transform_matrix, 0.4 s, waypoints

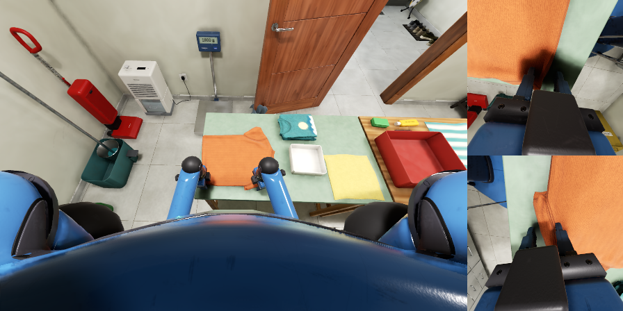R 325 -123 841, -2 5 -100, 95 31 0, 41. L 332 148 841, -1 -5 -100, -100 0 1, 42. Base. Head 0 63. Camera 92 0 1624, 45 0 -89, 0 -100 0
right matrix: -0.307 0.952 -0.017 0.325 0.950 0.308 0.051 -0.123 0.054 -0.001 -0.999 0.841; gripper: 0.041
left matrix: -0.001 -1.000 -0.005 0.332 -0.999 0.002 -0.051 0.148 0.051 0.005 -0.999 0.841; gripper: 0.042
base: 0.000 0.000 0.000
head: -0.001 1.101

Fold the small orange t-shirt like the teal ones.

right matrix: -0.307 0.952 -0.017 0.326 0.950 0.307 0.051 -0.123 0.054 -0.001 -0.999 0.836
left matrix: -0.002 -1.000 -0.005 0.332 -0.999 0.002 -0.052 0.148 0.052 0.005 -0.999 0.836
head: 0.000 1.101
